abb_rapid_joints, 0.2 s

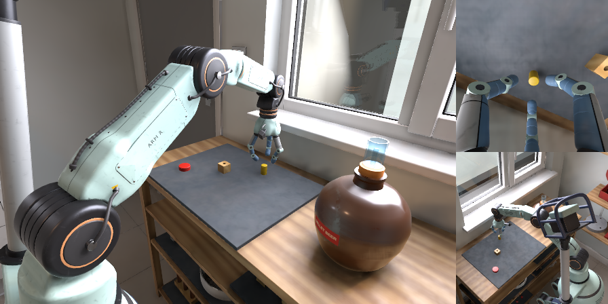R joints -13 40 59 -3 70 -76, 599 138 85, 0 0 -100, 0 100 0, 53, tips 0 -34 146, 30 17 146, -30 17 146. Torso joints 163. Base. Camera -66 -428 497, 59 69 -42, 76 -65 0
MoveAbsJ [-13.0,39.6,59.2,-2.9,70.3,-76.5], vmax, fine, tool0;
g_MoveTo 52.7;
Set_thumb [0.0,-34.1,146.2];
Set_index [29.5,17.1,146.2];
Set_middle [-30.0,17.4,146.3];
Set_torso [162.5];
Set_base [0.0,0.0,0.0];

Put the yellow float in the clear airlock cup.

MoveAbsJ [-13.0,39.8,59.4,-2.8,69.7,-76.5], vmax, fine, tool0;
g_MoveTo 53.4;
Set_thumb [0.0,-35.1,146.5];
Set_index [29.5,17.2,146.1];
Set_middle [-30.3,17.5,146.3];
Set_base [0.0,-0.1,0.0];
